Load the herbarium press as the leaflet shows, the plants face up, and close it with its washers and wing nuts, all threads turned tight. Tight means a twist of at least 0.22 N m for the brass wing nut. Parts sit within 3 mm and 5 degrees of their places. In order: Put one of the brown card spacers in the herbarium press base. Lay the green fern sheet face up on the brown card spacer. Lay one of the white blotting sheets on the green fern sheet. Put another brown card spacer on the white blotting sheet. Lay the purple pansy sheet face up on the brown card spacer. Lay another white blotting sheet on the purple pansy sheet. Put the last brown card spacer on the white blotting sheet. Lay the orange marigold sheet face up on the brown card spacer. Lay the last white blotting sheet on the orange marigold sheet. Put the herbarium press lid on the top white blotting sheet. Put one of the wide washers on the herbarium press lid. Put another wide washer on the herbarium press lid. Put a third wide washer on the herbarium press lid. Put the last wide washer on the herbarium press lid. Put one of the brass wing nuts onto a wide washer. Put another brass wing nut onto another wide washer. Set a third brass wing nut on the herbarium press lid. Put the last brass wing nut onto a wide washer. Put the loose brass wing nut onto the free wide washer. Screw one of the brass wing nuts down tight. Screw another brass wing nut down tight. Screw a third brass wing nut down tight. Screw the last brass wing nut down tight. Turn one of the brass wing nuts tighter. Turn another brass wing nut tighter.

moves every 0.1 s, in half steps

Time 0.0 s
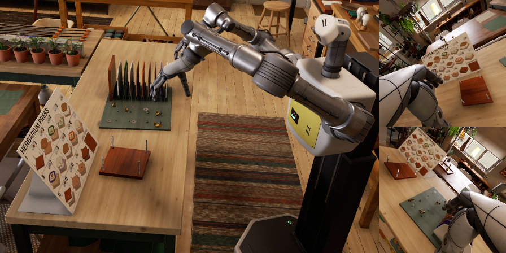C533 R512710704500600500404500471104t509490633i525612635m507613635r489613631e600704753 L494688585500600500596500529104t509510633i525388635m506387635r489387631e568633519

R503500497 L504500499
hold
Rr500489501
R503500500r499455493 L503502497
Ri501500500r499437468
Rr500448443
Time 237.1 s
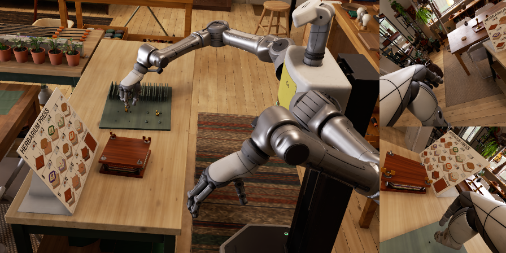C533 R447747664500600500423500436005t516535634i517566635m507547578r489543571e542684721 L527673435500600501596500527104t509510633i525388635m506387635r489387631e629660439

R460528618501540501500m500500502
R463528609501540501500m500500502
R468526597501538501500
R477528572501530501500
R485536545501520501500
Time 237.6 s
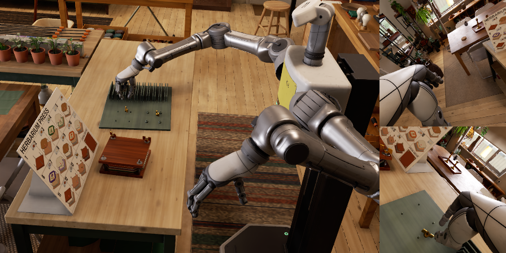C533 R439753688501600500407500463005t516535634i517566635m507547580r489543571e545687723 L527673435500600500596500527104t509510633i525388635m506387635r489387631e629659439

R494540522501510501500
R498534507
R501522501
R503512500
hold
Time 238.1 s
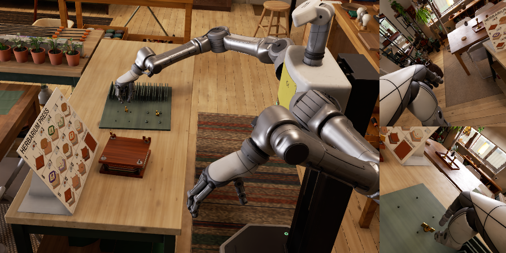C533 R438761691500600500406500467005t516535634i517566635m507547580r489543571e545691722 L527673435500600500596500527104t509510633i525388635m506387635r489387631e629659439

hold
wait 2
R502506496500498500500
R503512492500496500500
R503518492499494501500
R503520494
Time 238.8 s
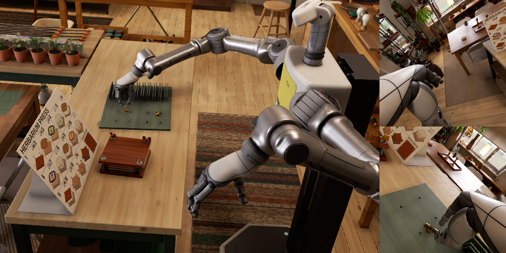C533 R438763690500600500407500464005t516535634i517566635m507547580r489543571e544693721 L527673435500600500596500527104t509510633i525388635m506387635r489387631e629659439

R503520497500498500500
R503518497
R501514499
R503510500
hold
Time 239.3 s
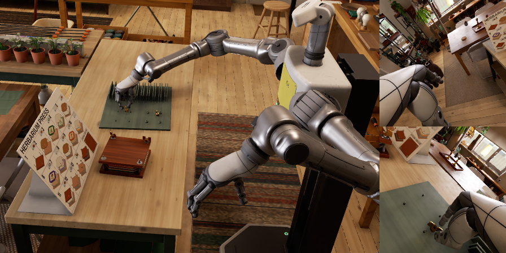C533 R438767689500600500407500464005t516535634i517566635m507547580r489543571e544695720 L527673435500600500596500527104t509510633i525388635m506387635r489387631e629659439

hold
hold
R501502501t500502500i500497500
Rt500504500i500495500
Ri500495500
Rt501504500i501495500
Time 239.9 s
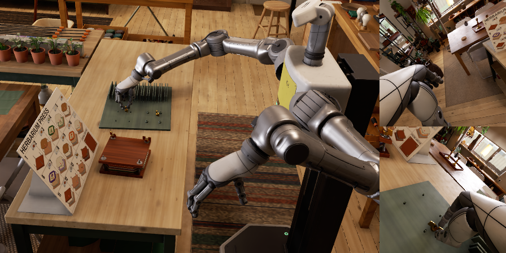C533 R438767689500600500407500464000t517539634i517561636m507547580r489543571e544695720 L527673435500600500596500527104t509510633i525388635m506387635r489387631e629659439

Rt501503500i501495500
Rt501503500i501495500
Rt500503500
Rt500503499i500496498
Rt500507497i501491496m500500498r500500498
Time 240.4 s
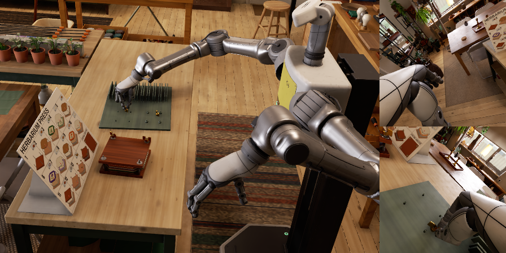C533 R438767689500600500407500464000t517541634i518557636m507547580r489543571e544695720 L527673435500600500596500527104t509510633i525388635m506387635r489387631e629659439

Rt501512495i502487494m500500496r500500497
R501498501t501512496r500500497
R501494501t501512496i502489496m500500497r500500497
R503490500t501511496m500500497r500500497
R503486500t501511496m500500497r500500497
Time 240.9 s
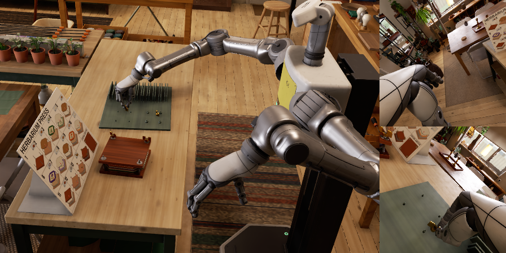C533 R438766689500600500407500464000t517542633i518557635m507548574r489544566e544694721 L527673435500600500596500527104t509510633i525388635m506387635r489387631e629659439

R501480501t501511496m500500497r500501497e493482501
R501476499t501511496m500500497r500501497
R503476500t501511496m500500497r500501497
R503476503t501511496m500500497
R501482501t501511496i502488495m500500497r500501498
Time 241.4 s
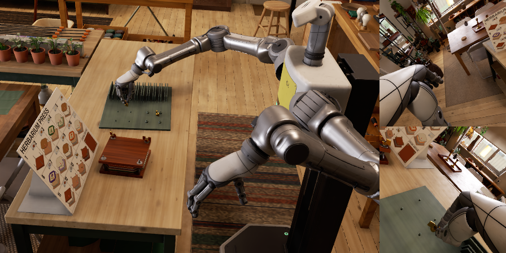C533 R438759689500600500407500464000t517542633i518557635m507548570r489545562e544690722 L527673435500600500596500527104t509510633i525388635m506387635r489387631e629659439

Rt501511496m500501498
Rt501511496r500502499
Rt501511497m500501499
Rt501511497
R505494487t501511497
R508482465t501511496
